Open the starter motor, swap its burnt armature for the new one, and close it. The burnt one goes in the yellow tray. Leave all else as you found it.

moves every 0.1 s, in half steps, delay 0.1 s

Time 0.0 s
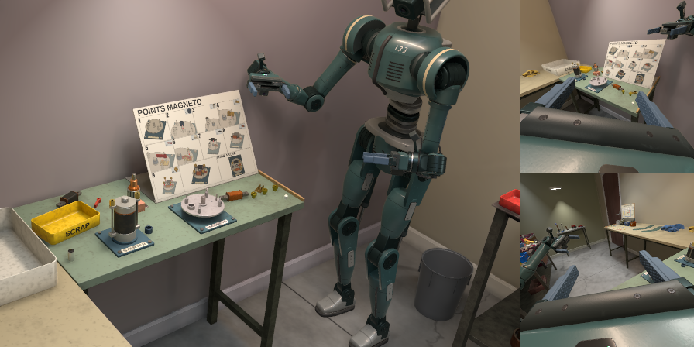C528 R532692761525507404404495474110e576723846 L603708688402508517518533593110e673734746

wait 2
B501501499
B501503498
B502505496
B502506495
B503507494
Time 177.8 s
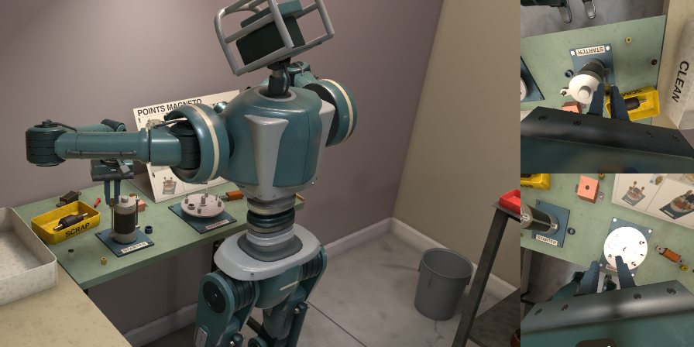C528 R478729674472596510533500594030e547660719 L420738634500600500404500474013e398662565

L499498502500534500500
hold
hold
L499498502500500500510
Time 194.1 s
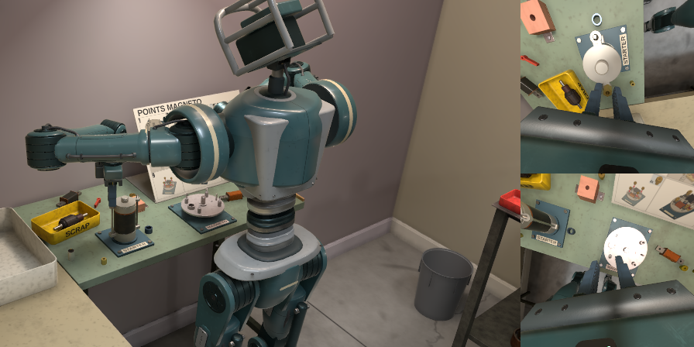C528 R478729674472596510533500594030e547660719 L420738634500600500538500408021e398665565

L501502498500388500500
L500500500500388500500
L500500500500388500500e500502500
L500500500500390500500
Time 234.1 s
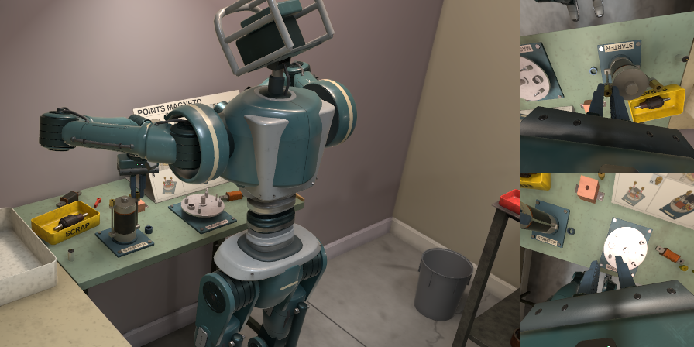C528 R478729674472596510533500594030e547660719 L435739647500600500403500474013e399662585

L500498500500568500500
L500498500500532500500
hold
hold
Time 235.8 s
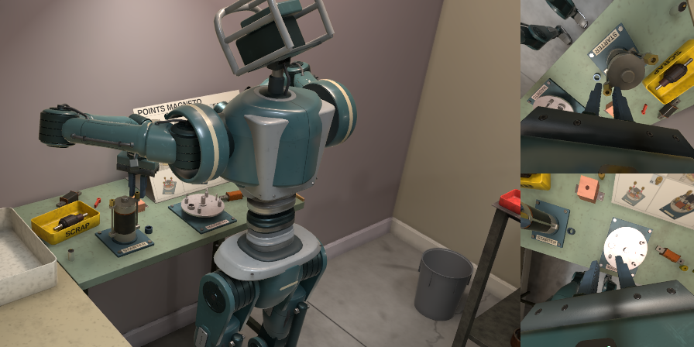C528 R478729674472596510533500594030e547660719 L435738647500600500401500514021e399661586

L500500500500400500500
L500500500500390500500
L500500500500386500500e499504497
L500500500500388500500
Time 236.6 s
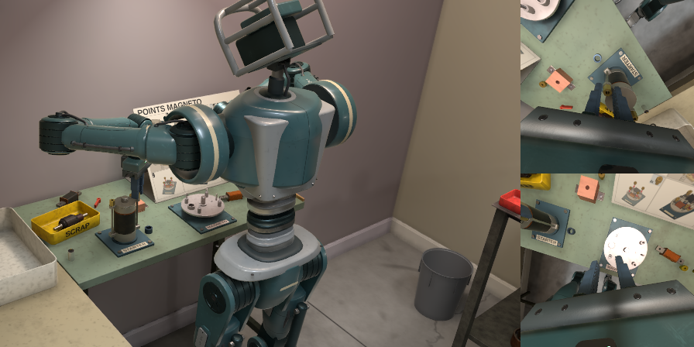C528 R478729674472596510533500594030e547660719 L435738647500600500488500401021e399665584

L500500500500388500500
L500500500500388500500
L500502500500388500500
L500500500500388500500
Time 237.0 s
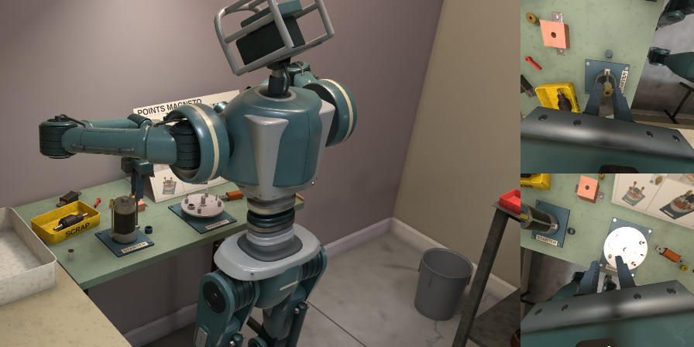C528 R478729674472596510533500594030e547660719 L435738647500600500565500424021e400667584

L500500500500386500500e501508498
L500500500500388500500
L500500500500388500500
L500500500500388500500
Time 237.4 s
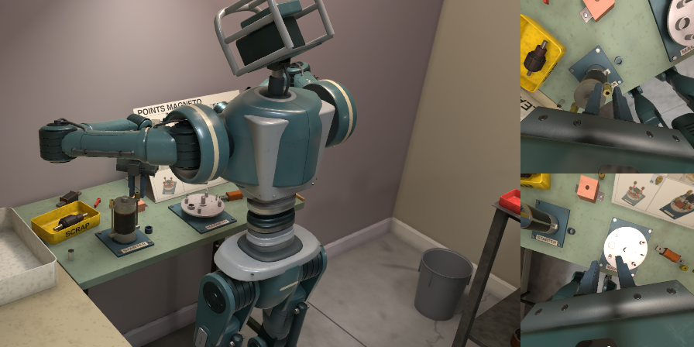C528 R478729674472596510533500594030e547660719 L435738647501600500600499499021e400669583

L500500500499388502500e501508498
L500500500500388500500
L502500501500388500500
L500500500500388500500
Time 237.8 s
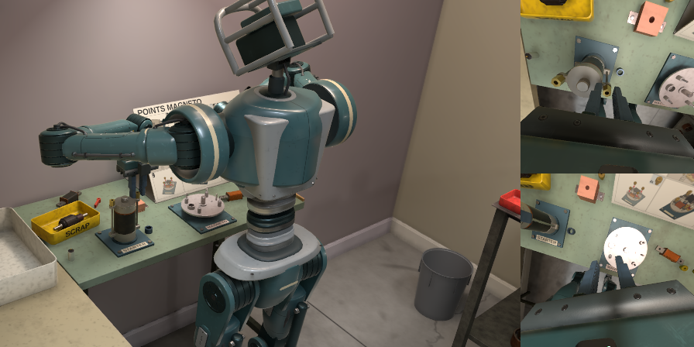C528 R478729674472596510533500594030e547660719 L435738647500600500568500573021e400671582

L500500500500388500500e501508498
L500500500500394500500
L500500500500406500500
L500500500500432500500
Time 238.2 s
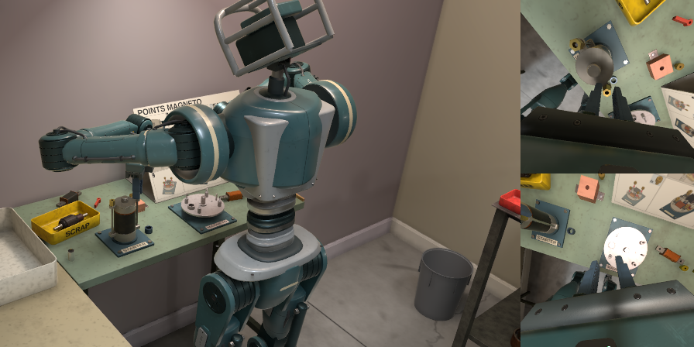C528 R478729674472596510533500594030e547660719 L435738647500600500495500600021e400674582

L500500500500468500500
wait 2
L500500500500500500500
hold
L500500500500500500480
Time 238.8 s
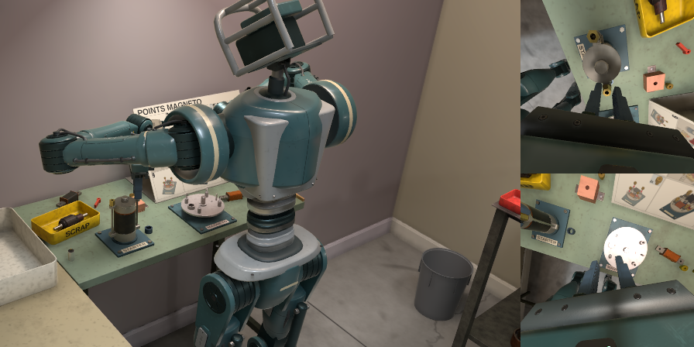C528 R478729674472596510533500594030e547660719 L435738647500600500472500596021e401675581

hold
hold
hold
L500500500500518500500
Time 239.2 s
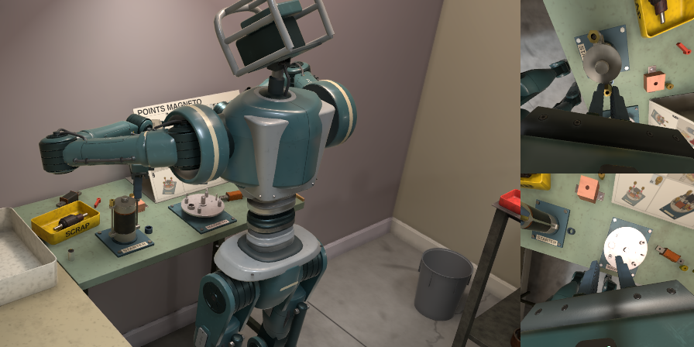C528 R478729674472596510533500594030e547660719 L435738647500600500472500596013e401675581

L500500500500552500500
L499500502500584500500
L499500502500600500500e497484505
L499500502500608500500
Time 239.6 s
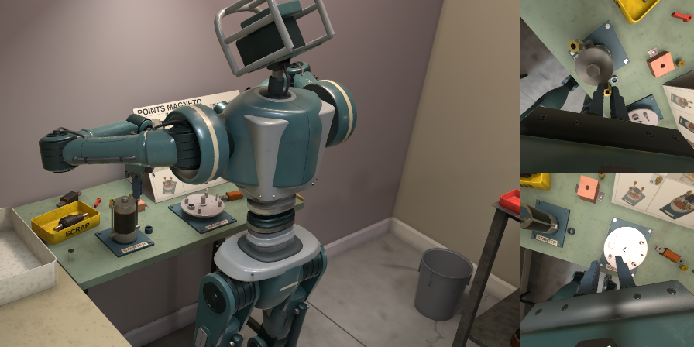C528 R478729674472596510533500594030e547660719 L435738647500600500517500599013e400674581

L499500502500610500500
L499500502500612500500
L499500502500614500500
L499500502500612500500e499486506
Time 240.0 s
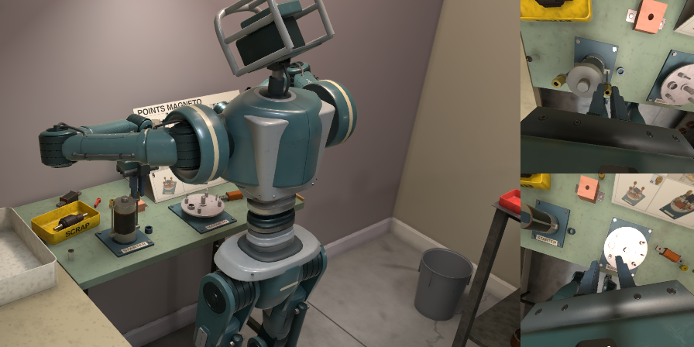C528 R478729674472596510533500594030e547660719 L435738647500600500584500554013e400672582

L499500502500610500500
L499500502500612500500
L499500502500614500500
L499500502500612500500e499486506
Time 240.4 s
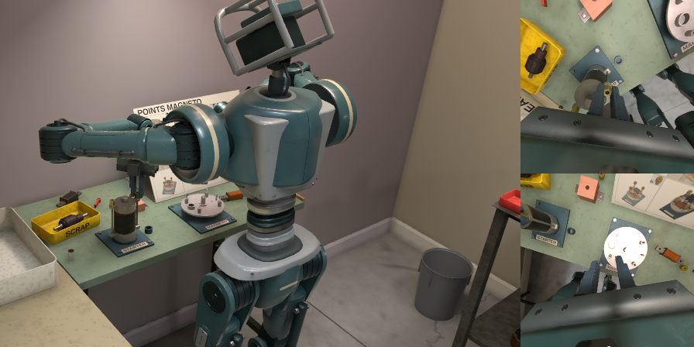C528 R478729674472596510533500594030e547660719 L435738647500600500597500474013e400669583

L499500502500612500500
L499500502500612500500
L499500502500612500500
L499500502500612500500e498486504
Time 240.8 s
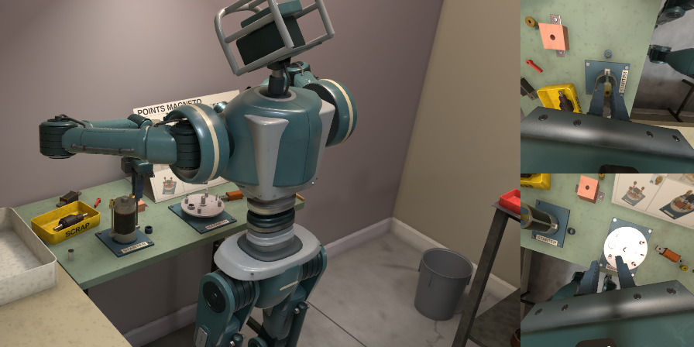C528 R478729674472596510533500594030e547660719 L435738647500600500546500411013e400667584

L500500500500614500500
L500500500500612500500
L500500500500612500500
L500500500500612500500
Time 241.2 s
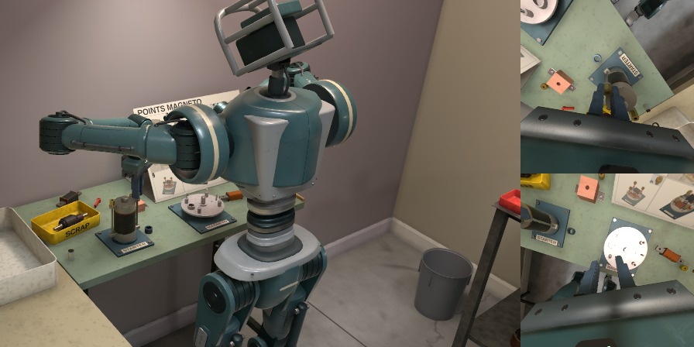C528 R478729674472596510533500594030e547660719 L435738647500600500464500407013e399664584

L500500500500612500500e500488504
L500500500500612500500
L500500500500612500500
L500500500500608500500
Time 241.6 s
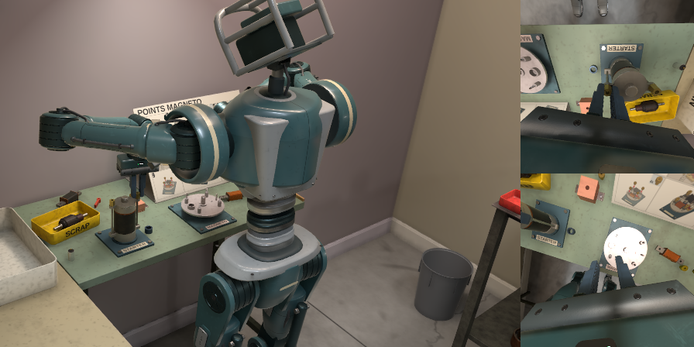C528 R478729674472596510533500594030e547660719 L435738647500600500407500464013e399662585

L500500500500596500500e499488502
L500500500500568500500
L500498500500532500500
hold
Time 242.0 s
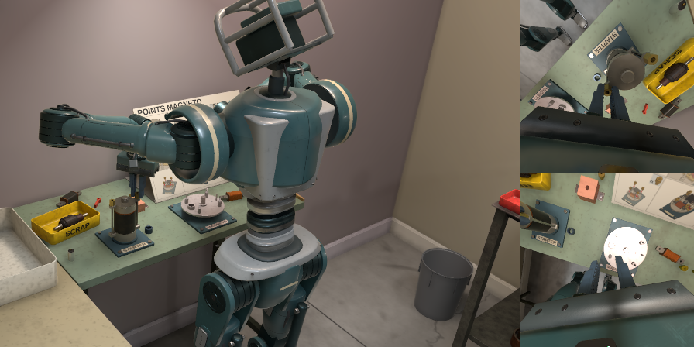C528 R478729674472596510533500594030e547660719 L435738647500600500403500523013e399661585

hold
L500498500500498500510
L500498500500498500508
L500500500
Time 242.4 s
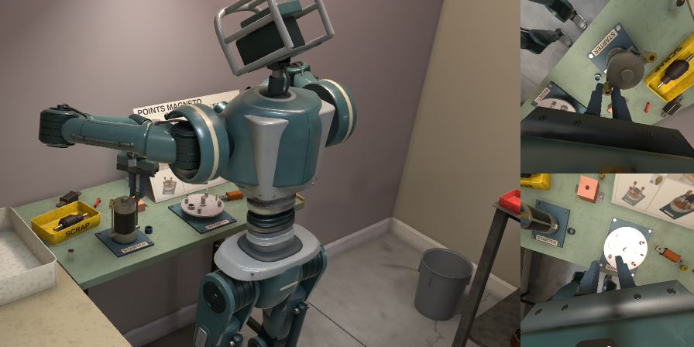C528 R478729674472596510533500594030e547660719 L435738647500600500403500524021e399661586

hold
L500502500500494500500
L500500500500466500500
L500500500500432500500
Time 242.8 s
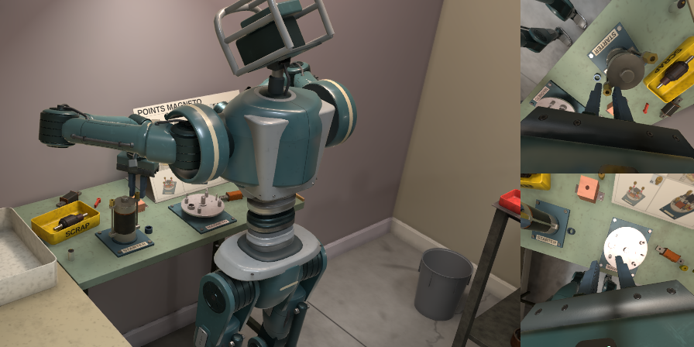C528 R478729674472596510533500594030e547660719 L435738647500600500402500519021e399661586

L500500500500406500500
L500500500500394500500
L500500500500388500500e500502500
L500500500500388500500
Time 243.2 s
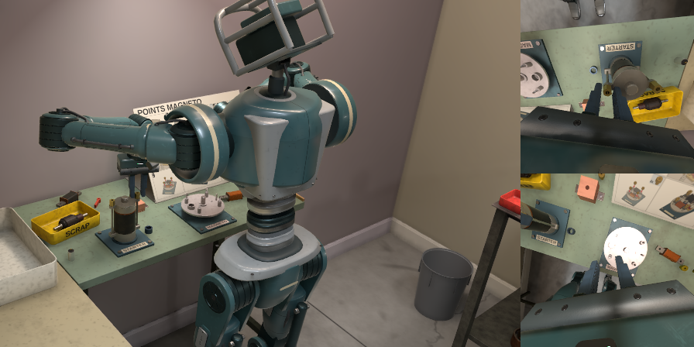C528 R478729674472596510533500594030e547660719 L435738647500600500413500451021e399663585

L500500500500388500500
L500502500501388498500
L500502500500388500500
L500500500500386500500
